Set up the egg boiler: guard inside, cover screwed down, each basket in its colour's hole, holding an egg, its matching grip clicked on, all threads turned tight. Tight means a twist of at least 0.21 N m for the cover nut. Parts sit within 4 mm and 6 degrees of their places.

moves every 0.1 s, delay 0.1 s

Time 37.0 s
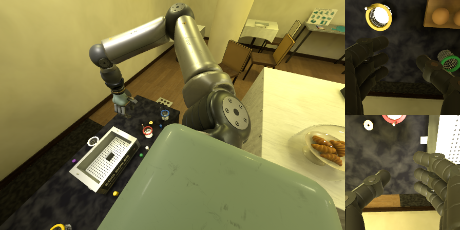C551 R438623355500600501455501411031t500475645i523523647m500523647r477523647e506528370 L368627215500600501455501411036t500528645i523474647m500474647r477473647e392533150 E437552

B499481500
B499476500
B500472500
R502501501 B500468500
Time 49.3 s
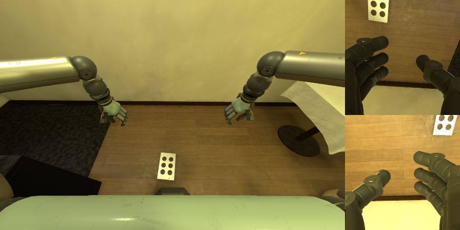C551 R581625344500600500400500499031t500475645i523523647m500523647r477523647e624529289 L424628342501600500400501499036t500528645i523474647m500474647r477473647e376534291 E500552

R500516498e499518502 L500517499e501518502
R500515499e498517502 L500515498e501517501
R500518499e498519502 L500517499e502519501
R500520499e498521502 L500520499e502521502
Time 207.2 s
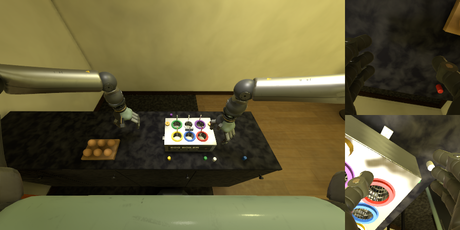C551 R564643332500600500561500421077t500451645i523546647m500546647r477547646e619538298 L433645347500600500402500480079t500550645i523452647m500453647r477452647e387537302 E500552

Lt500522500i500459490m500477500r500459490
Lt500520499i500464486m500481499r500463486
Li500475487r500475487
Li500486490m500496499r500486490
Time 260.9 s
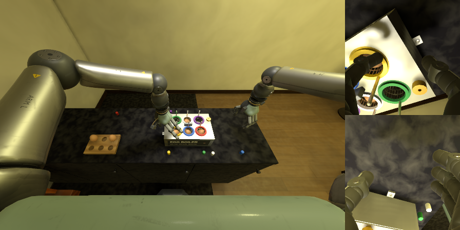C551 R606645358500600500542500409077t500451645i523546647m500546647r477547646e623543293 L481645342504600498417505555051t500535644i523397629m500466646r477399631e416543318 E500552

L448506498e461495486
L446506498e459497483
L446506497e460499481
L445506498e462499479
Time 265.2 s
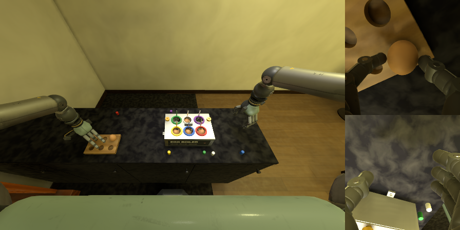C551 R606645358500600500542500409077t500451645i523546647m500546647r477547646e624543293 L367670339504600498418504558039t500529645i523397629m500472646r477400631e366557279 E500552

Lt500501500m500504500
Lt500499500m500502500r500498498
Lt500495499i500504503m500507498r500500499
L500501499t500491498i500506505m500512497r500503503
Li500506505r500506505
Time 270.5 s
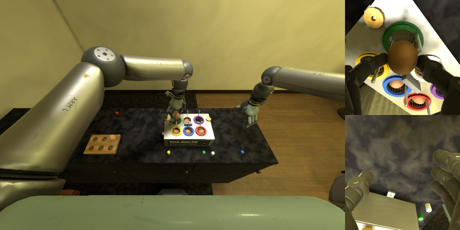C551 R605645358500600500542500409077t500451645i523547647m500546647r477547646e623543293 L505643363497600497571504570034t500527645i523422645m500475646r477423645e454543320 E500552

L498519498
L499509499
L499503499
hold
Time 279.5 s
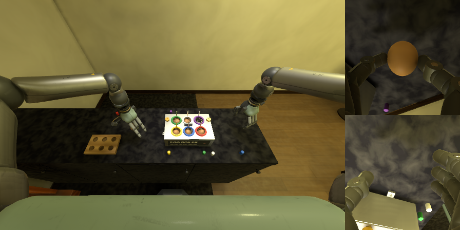C551 R606646358500600500542500409077t500451645i523547647m500546647r477547646e624543293 L444647349502600498420503561036t500528645i523412641m500474647r477419644e392547307 E500552

L547482508500496500500e541481521
L547482508500495500500e541481518
L546482508500495500500e544483516
L547482509500496500500e545486514
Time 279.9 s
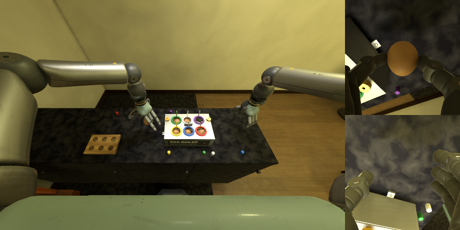C551 R606645358500600500542500409077t500451645i523546647m500546647r477547646e623543293 L465638354502600498416503555036t500528645i523412641m500474647r477419644e410538315 E500552

L547482509500496499500e543490511
L546482509500496499500e545487508
L544483508501496500500e547484505
L540484507501496500500e544488503
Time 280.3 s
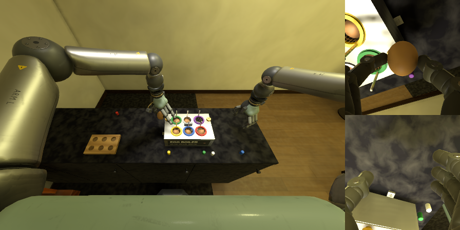C551 R606645358500600500542500409077t500451645i523546647m500546647r477547646e623543293 L486630358502600498413503549036t500528645i523412641m500474647r477419644e429532319 E500552

L533487505500496500500
L523491504500497499500
L514494502501498499500
L507497501
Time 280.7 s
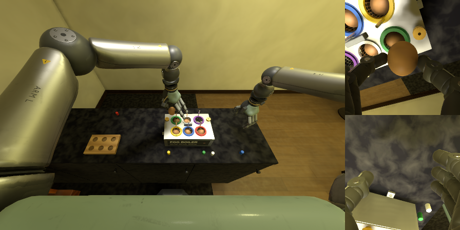C551 R605646358500600500542500409077t500451645i523546647m500546647r477547646e623543293 L499625361503600498411503545036t500528645i523412641m500474647r477419644e440531320 E500552

hold
L499500499500500500500
hold
hold
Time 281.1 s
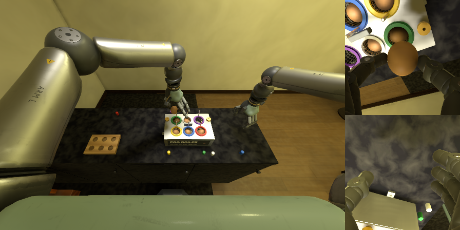C551 R606645358500600500542500409077t500451645i523546647m500546647r477547646e623543293 L501624362503600499410503544036t500528645i523412641m500474647r477419644e441531320 E500552

L499501498
hold
L498501498
L497501498
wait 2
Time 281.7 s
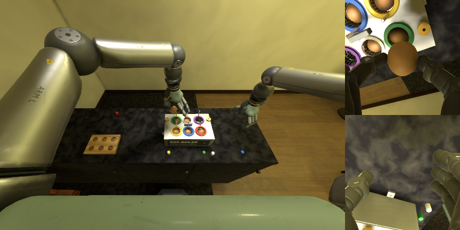C551 R606645358500600500542500409077t500451645i523546647m500546647r477547646e623543293 L500624361503600499410503544036t500528645i523412641m500474647r477419644e441531320 E500552

hold
B500500496
B503500483
B506501465
B509502449
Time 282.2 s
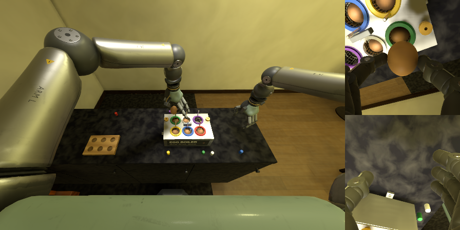C551 R606645358500600500542500409077t500451645i523546647m500546647r477547646e624543293 L501624361503600499410503544036t500528645i523412641m500474647r477419644e441531320 E500552

B510502442
B510501439
B509501443
B508501451
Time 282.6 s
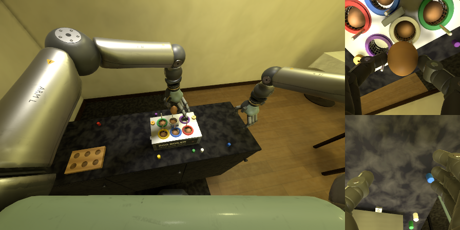C551 R606646358500600500542500409077t500451645i523547647m500546647r477547646e625543290 L501624361503600499410503544036t500528645i523412641m500474647r477419644e443531321 E500552

B506501466
B503500483
hold
hold
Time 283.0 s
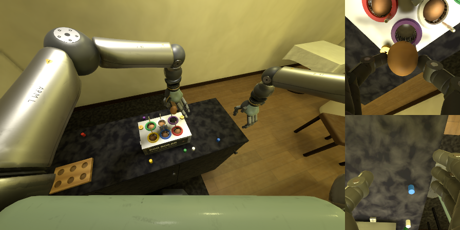C551 R605646358500600500542500409077t500451645i523547647m500546647r477547646e623543293 L500624361502600499410503544036t500528645i523412641m500474647r477419644e440531319 E500552

hold
hold
hold
hold
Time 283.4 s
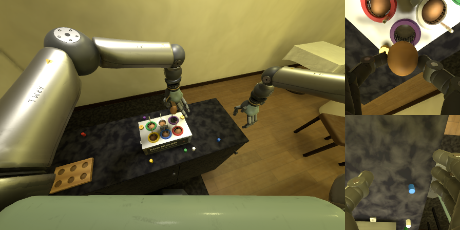C551 R606645358500600500542500409077t500451645i523547647m500546647r477547646e623543293 L500624361503600499410503544036t500528645i523412641m500474647r477419644e441531320 E500552

hold
hold
L498508500
L499516502
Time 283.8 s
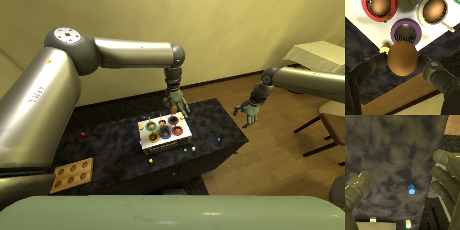C551 R605645358500600500542500409077t500451645i523547647m500546647r477547646e623543293 L500625362503600499410503544036t500528645i523412641m500474647r477419644e441532320 E500552

L499519501
L499516500
L499510499
hold
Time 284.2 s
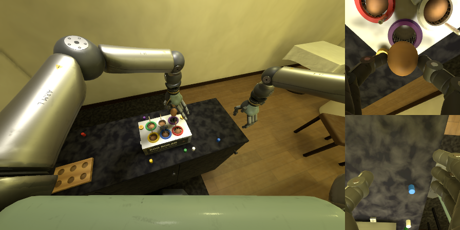C551 R606646358500600500542500409077t500451645i523547647m500546647r477547646e623543293 L500632362503600499410503544036t500528645i523412641m500474647r477419644e442536321 E500552

hold
hold
hold
hold
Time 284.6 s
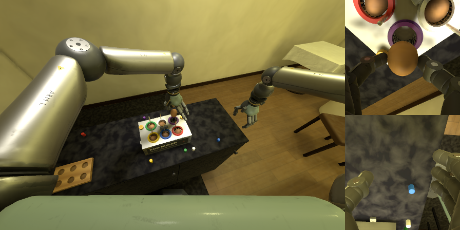C551 R606645358500600500542500409077t500451645i523547647m500546647r477547646e623543293 L500632362503600499410503544036t500528645i523412641m500474647r477419644e442536321 E500552

hold
L499500499
hold
L498500499
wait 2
L497510499
L496521500
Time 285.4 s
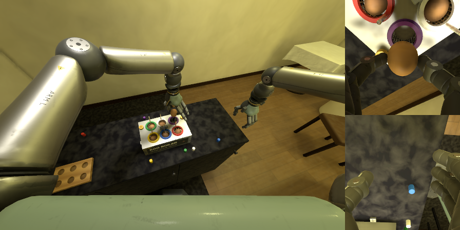C551 R606645358500600500542500409077t500451645i523547647m500546647r477547646e623543293 L500634363503600499410503544036t500528645i523412641m500474647r477419644e442537321 E500552

L496528500
L498531499
L499527498
L499519498
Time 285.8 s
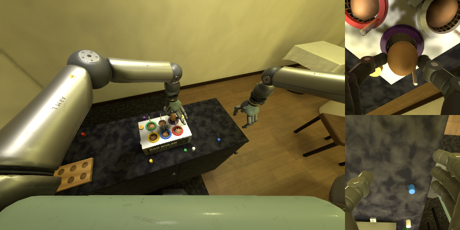C551 R606646358500600500542500409077t500451645i523547647m500546647r477547646e623543293 L499646363502600499410503544036t500528645i523412641m500474647r477419644e443545322 E500552

L499509498
hold
hold
L499500499t500493498i500499500m500510497
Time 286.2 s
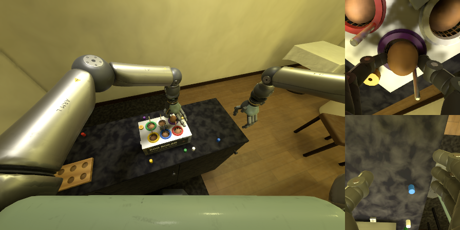C551 R606645358500600500542500409077t500451645i523547647m500546647r477547646e623543293 L499648363503600499410503544036t500528645i523412641m500474647r477419644e443546322 E500552

Lt500498499m500503499
Lt500501500m500499500
Li500500501
Lt500501500i500502501
Lt500501500i500501500m500499500
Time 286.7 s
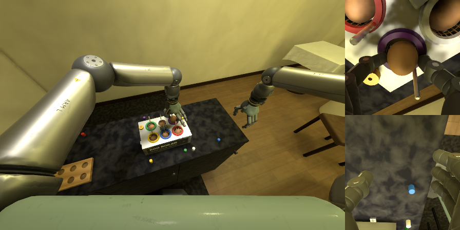C551 R606645358500600500542500409077t500451645i523547647m500546647r477547646e623543293 L499648363503600499410503544039t500529645i523411640m500472647r477419644e443546322 E500552

Lt500504500i500494496m500496500r500492495
Lr500488493
Li500486489r500487492
Li500492494r500489492
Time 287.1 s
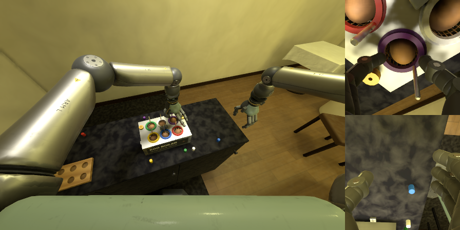C551 R606645358500600500542500409077t500451645i523547647m500546647r477547646e623543293 L499648363503600499410503544045t500532645i523409639m500469647r477410639e443546322 E500552

Li500495496r500491492
Li500496497r500493494
Li500496497
Li500496497r500494495
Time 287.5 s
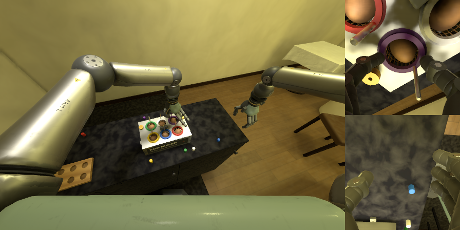C551 R606645358500600500542500409077t500451645i523547647m500546647r477547646e623543293 L499648363503600499410503544046t500533645i523404635m500469647r477403634e443546322 E500552

Li500496496
L499499499i500496496
L498491498
L496480498i500497498
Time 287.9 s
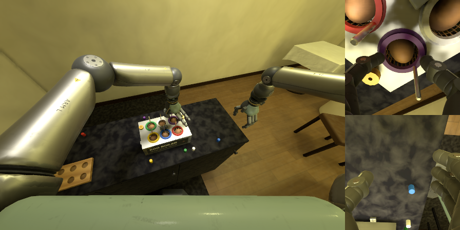C551 R606645358500600500542500409077t500451645i523547647m500546647r477547646e623543293 L499648363503600499410503544046t500533645i523399631m500469647r477398630e443545322 E500552

L489471497e490478498
L479466494e482474497
L467469491e469476495
L457477489500500501500
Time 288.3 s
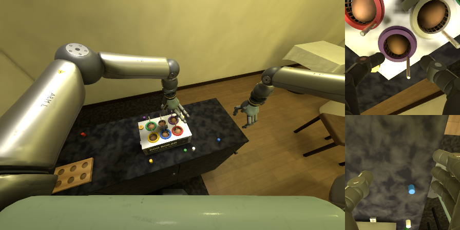C551 R605646358500600500542500409077t500451645i523547647m500546647r477547646e623543293 L493635362503600499410503545046t500533645i523397629m500469647r477398629e432536320 E500552

L451485488
L449492488
L450496488
L450496488
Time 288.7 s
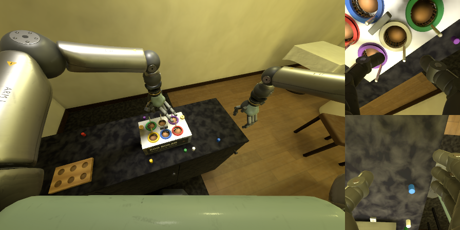C551 R606645358500600500542500409077t500451645i523547647m500546647r477547646e623543293 L472628357502600500410502544046t500533645i523397629m500469647r477398629e412531315 E500552

L450495487500500501500e462492482
L449496487e464492480
L450501488e464498479
L450508488e467503480
